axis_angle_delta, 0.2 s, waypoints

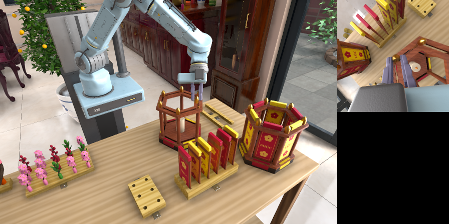R 592 265 232, 51 -35 -79, -57 -82 0, 15. Camera 1103 -141 615, -72 39 -57, 50 87 -4

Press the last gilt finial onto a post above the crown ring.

position: -0.5 1.4 -1.5; rotation: -0.58 -0.81 -0.07 4.9; gripper: 0.0
